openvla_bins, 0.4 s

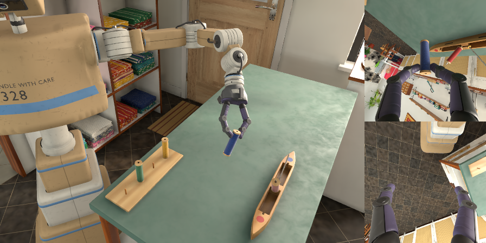R -506 65 604, -1 80 60, 92 -23 32, 126, tips 0 -74 146, 0 74 147. L 160 36 854, -2 98 -20, 88 11 45, 18, tips 0 17 145, 0 -17 146. Base. Camera 740, 1 -80 -60

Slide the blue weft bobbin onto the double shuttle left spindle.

128 128 128 128 128 128 255 128 128 128 128 128 128 202 115 138 129 59 103 6 128 128 128 128 128 128 128 128 128
